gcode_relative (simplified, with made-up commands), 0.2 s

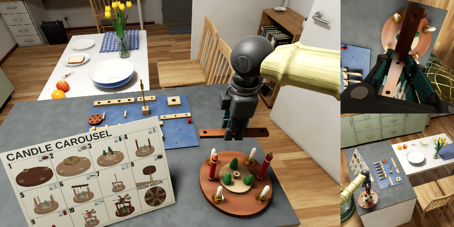R 554 -407 240, 1 1 -100, -100 7 -1, 25. Base. Camera 158 -214 698, 73 -3 -69, -8 -100 -4

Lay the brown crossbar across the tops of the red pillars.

G91 G1 X-22.7 Y-18.6 Z-19.7 A-0.3 B0.0 C-0.4 S19.7
